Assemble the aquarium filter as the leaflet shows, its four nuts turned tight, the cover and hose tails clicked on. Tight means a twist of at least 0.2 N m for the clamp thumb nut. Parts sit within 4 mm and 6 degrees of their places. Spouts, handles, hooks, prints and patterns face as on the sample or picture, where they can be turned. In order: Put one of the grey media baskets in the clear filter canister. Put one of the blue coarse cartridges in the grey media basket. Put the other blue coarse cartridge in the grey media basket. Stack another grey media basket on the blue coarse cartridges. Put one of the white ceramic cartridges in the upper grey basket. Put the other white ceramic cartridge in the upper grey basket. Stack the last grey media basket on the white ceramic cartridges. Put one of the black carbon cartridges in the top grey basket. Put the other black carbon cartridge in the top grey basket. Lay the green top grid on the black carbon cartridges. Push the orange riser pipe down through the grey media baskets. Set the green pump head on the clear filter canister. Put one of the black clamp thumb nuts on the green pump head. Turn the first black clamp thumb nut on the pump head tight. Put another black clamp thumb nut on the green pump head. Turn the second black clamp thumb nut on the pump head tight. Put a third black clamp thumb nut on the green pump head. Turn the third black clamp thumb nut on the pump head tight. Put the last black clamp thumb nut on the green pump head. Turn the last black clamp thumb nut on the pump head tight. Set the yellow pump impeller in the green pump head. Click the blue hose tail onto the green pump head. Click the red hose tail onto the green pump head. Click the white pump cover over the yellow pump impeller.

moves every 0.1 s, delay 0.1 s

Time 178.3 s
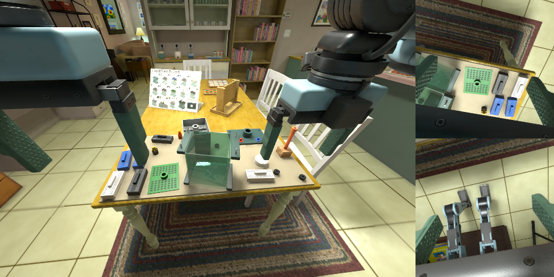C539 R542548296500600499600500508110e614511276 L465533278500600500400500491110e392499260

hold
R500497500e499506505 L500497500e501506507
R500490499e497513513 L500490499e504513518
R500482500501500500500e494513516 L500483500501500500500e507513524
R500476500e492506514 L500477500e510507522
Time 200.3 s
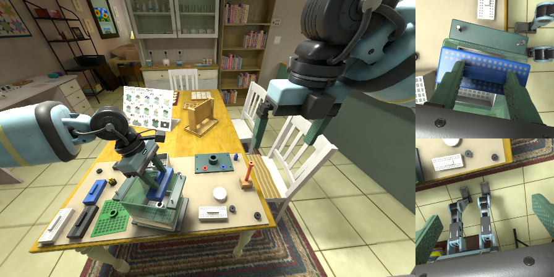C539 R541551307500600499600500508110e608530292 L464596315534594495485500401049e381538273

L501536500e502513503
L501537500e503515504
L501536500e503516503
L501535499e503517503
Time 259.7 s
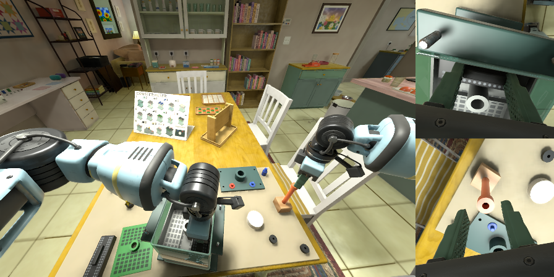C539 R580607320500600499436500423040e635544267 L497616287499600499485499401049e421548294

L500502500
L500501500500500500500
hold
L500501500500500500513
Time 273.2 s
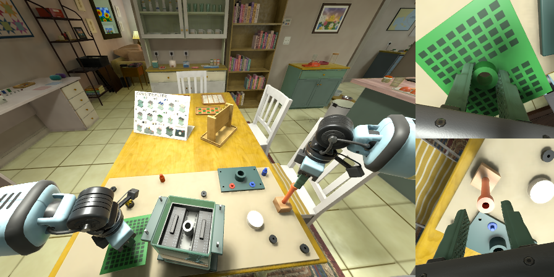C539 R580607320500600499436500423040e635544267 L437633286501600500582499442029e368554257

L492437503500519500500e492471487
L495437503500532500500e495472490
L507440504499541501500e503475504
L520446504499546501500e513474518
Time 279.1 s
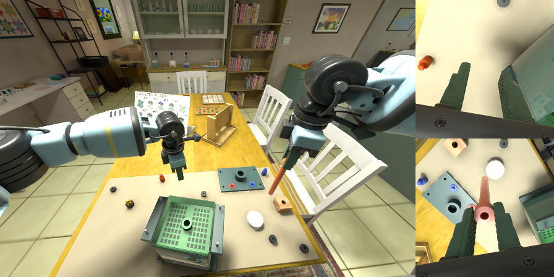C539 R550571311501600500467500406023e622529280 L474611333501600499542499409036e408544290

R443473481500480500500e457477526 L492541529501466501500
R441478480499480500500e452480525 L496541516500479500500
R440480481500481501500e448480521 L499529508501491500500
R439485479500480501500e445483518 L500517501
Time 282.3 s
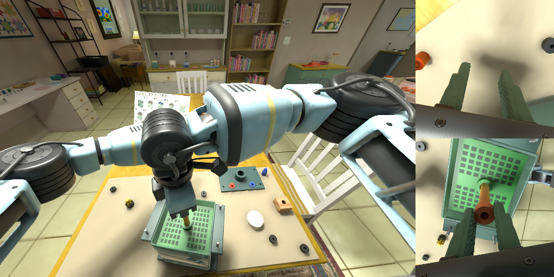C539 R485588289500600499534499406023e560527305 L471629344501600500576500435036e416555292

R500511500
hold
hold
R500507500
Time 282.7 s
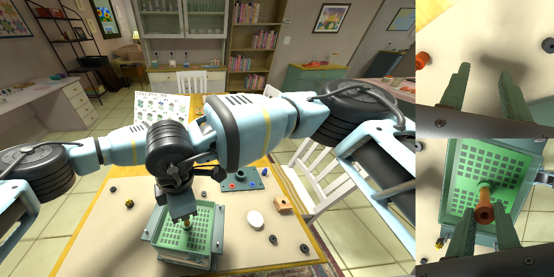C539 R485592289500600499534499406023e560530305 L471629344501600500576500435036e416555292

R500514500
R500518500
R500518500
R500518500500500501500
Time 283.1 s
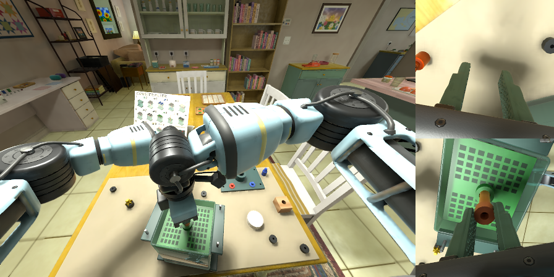C539 R485598289500600499534499406023e560533306 L471629344501600500576500435036e416555292

R500519499
R500518500
R500517500
R500514500
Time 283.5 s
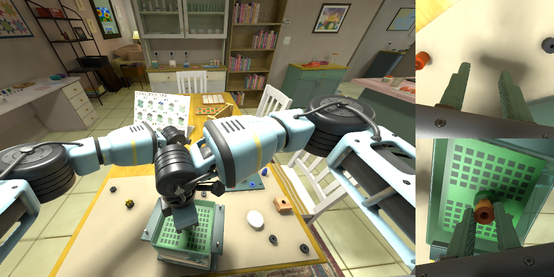C539 R485606289500600499534500406023e560537306 L471629344501600500576500435036e416555292

R499510500
hold
hold
hold
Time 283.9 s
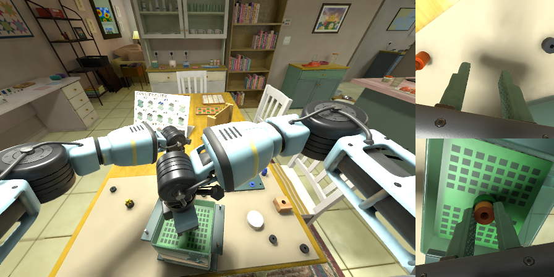C539 R485610289500600499534500406023e559540307 L471629344501600500576500435036e416555293

R500501500500500500515
hold
hold
hold
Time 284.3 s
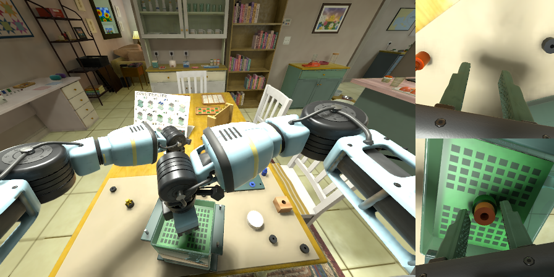C539 R485610289500600499534499406038e559540307 L471629344501600500576500435036e416555292

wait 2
R500490500
R502480502
R511474512500504500500e515482498
R522474525500510500500
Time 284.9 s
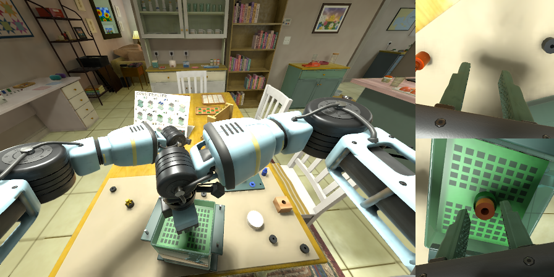C539 R485606289500600499534500406038e560538306 L471629344501600500576500435036e416555292

R533484539500522500500
R539497547500532500531
R542506550500539500500
R543512550500542500500
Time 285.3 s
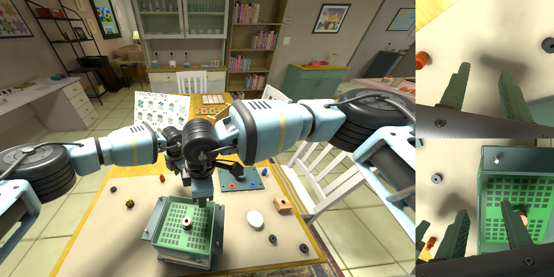C539 R498599305499600500504500400046e575534305 L471630344501600500576499435036e416556293

R541517549500542500500
R541520550500543499500e525508494
R540524548500543499500e519509495
R539527547500542500500e515513496
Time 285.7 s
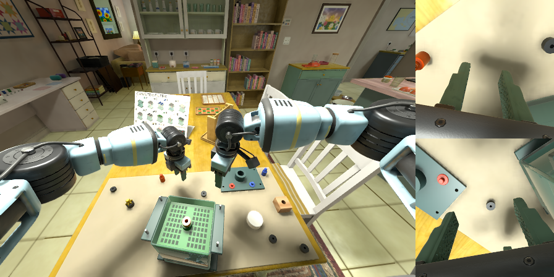C539 R514605323499600500451499413069e589538303 L471630344501600500576500435036e416556293

R538530545500541500500 L500500500
R537534544500541499500
R532539539501534499500
R526542533501525500500
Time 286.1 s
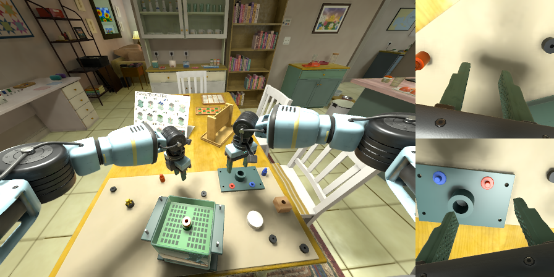C539 R533619346500600499406500467069e593545302 L471630344501600500576500435036e416556293

R516537521501514500500
R507529510501506500500
R501516503
hold
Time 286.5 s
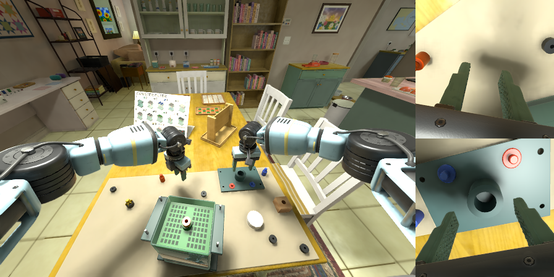C539 R541634355501600499400500492069e591554302 L471630344501600500576500435036e416555292

hold
hold
R499509500
R498517500499500500500
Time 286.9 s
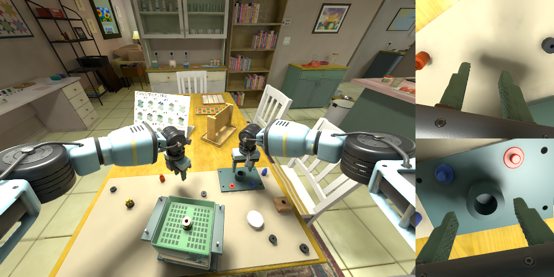C539 R542636356500600500400500492069e590555302 L471630344501600500576500435036e416555293

R499520500
R500517501
R500516500
R499514500
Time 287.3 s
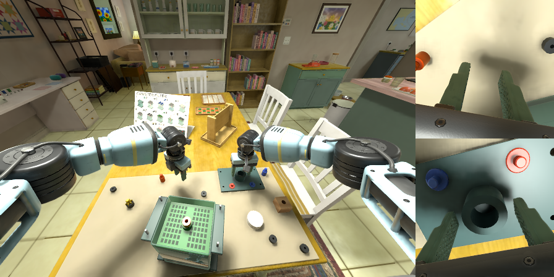C539 R541645356501600499400500492069e588559302 L471630344501600500576500435036e416555293

R500509500
hold
hold
R500500500500500500460
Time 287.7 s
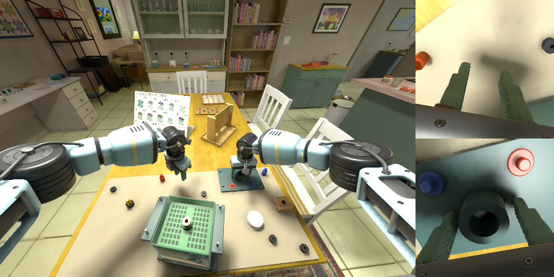C539 R541648356501600499400500492069e587562302 L471630344501600500576500435036e416555293

R500500500500500500460
R500500500500500500460
R500499500500500500460
R499499500500500500490
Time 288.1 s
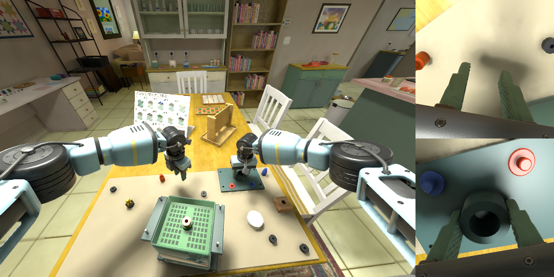C539 R541648356501600499400501492052e587562302 L471630344501600500576500435036e416555292

R500499500500500500490
R500499500500500500490
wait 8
R500486500500499500500
R499471499500497500500
R497452497501490500500e512470500
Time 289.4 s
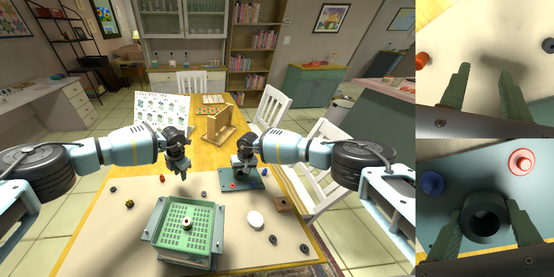C539 R541645355501600499400501491052e587561302 L471630344501600500576499435036e416555292

R494439493500480500500
R491435489500468500500
R487438485500458500500
R484443479500452500500
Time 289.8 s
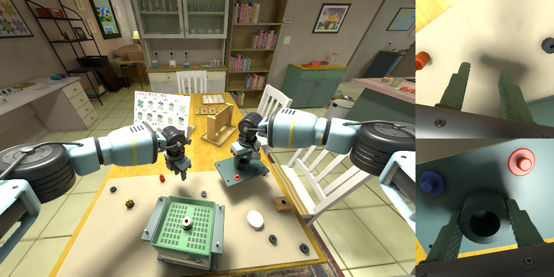C539 R538620352501600500411501455052e592548302 L471629344501600500576500435036e416555292

R479445475500450500500
R475452470500450500500e499476498
R471456466500450501500e495477499
R469462463500450500500e492481500
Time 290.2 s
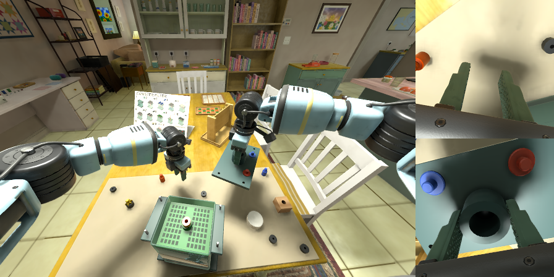C539 R529598341501600500465500406052e594536300 L471630344501600500576499435036e416555292

R466467460500450500500e487485502
R464475457499450500500e483489504
R463479456500451500500e480489504
R462485454500450500500e473493506
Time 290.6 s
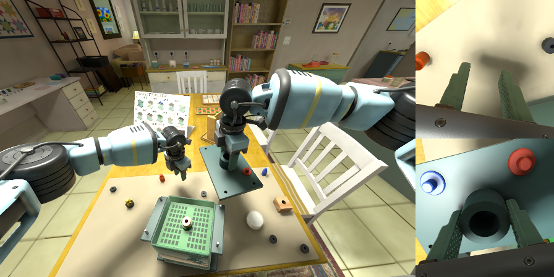C539 R514586323500600500540500408052e589530301 L471629344501600500576499435036e416555292

R461489454500451500500e470494506
R460497452499453500500e465500507
R460501453500456500500e461501506
R464509457500468500500e462505505
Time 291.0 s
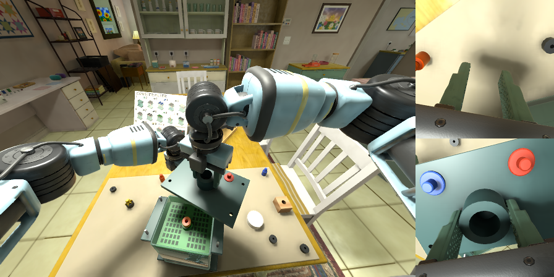C539 R497583303500600500591500459052e576528304 L471629344501600500576500435036e416555292

R470514464499480500500e465506503
R481517476499490500500e477508502
R490517488500496500500e487507501
R497511496
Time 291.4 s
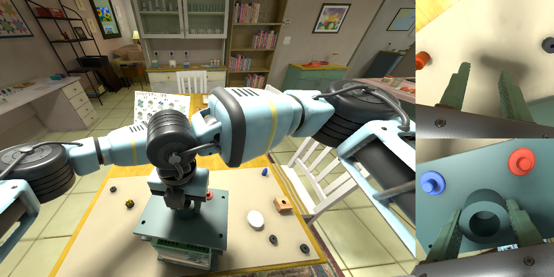C539 R486589289500600499599500486052e562530305 L471629344501600500576500435036e416555292

hold
hold
hold
R499501501
R499505501
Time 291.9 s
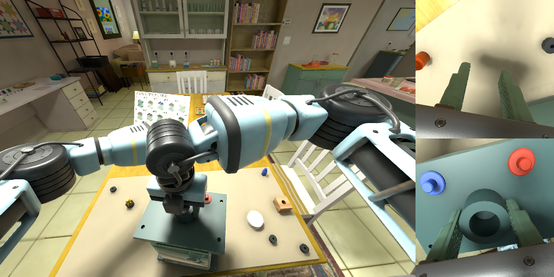C539 R485592289500600499599500486052e560532306 L471630344501600500576500435036e416555292

R499507500500501500500
R500506500
R500506500
R500505500
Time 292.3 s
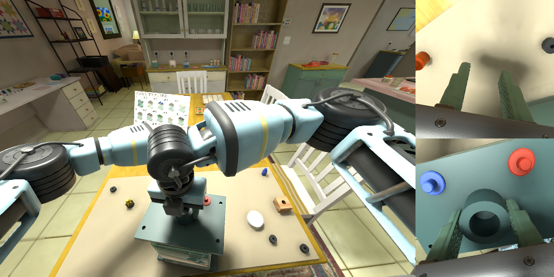C539 R485595289500600499599500485052e560534306 L471630344501600500576500435036e416555292

hold
R500499500
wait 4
R500499499
hold
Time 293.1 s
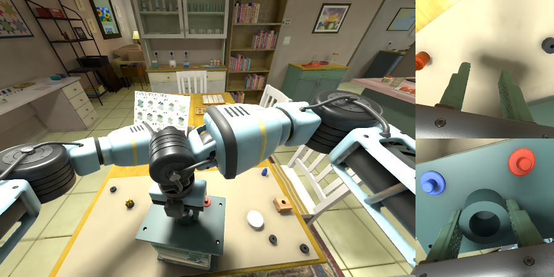C539 R485597289500600499599500485052e560535306 L471630344501600500576500435036e416555292

hold
R500498500
hold
R500499500
R500503500501499500500
R500507500
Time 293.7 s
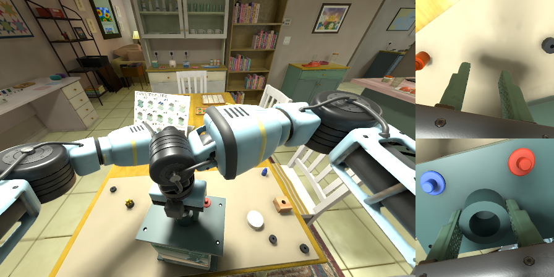C539 R485598289500600500599500485052e560535306 L471630344501600500576500435036e416555292

R500508500
R500505499
R500502499
R500499500
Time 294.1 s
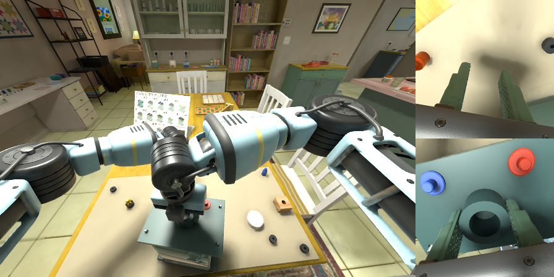C539 R485601289500600500599500486052e560537306 L471630344501600500576500435036e416555292

hold
hold
R500500500500500500514
hold
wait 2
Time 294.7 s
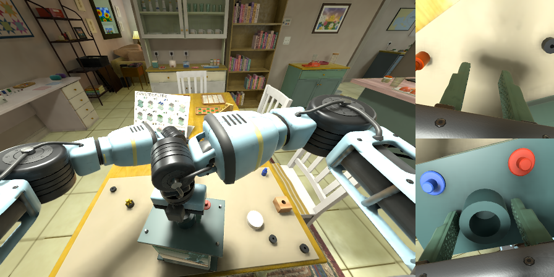C539 R485601289500600500599500486066e559537306 L471630344501600500576500435036e416555293

hold
hold
R500492500 L507493497
R502482500 L517488494
R509472501 L533494488
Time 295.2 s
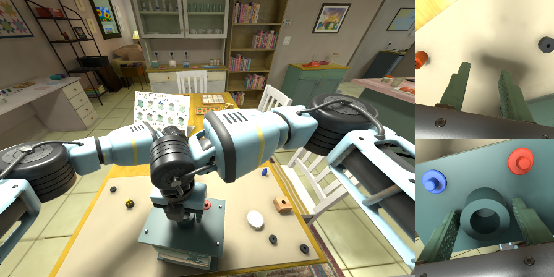C539 R485598289500600500599500486066e560536306 L473628343501600500576500435036e416555293

R520469503500502500500 L547508482
R539480507500509500500e540486496 L550522481
R555497508500516500500 L543531484
R562510506500522500500 L528531490
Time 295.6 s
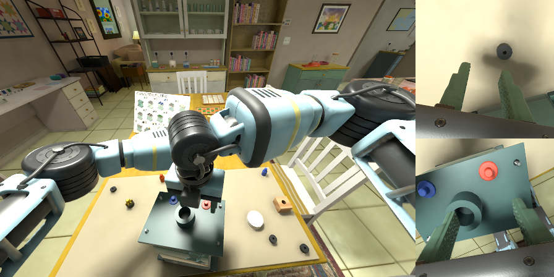C539 R497589291500600500597500477066e570530305 L492633336501600500576500435036e427557295

R562516504500527500470 L513525495
R560521502499530499500e561510480 L503515498
R559523500499530499500
R558525498500530500500
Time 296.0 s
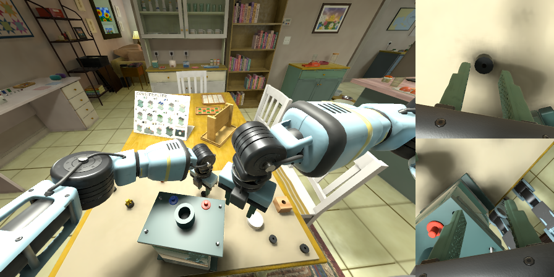C539 R524596293500600499580499440041e597534299 L497642334501600500576499436036e434564294

R558527496500530500500
R558529495500530499500
R556530494500530499500e549516453
R553532492500530500500e543515449
